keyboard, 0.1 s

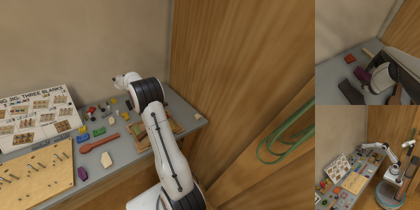R -180 636 805, -15 98 15, 65 -2 76, 19, tips 21 39 177, 22 96 178, 9 64 90, -14 60 80, -31 59 73. Base. Camera 672, 0 66 75, 100 0 0

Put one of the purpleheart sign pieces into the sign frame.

> d4 r10 s9 q6 x14 middle 0 0 2 ring 0 0 2 little 0 -1 2
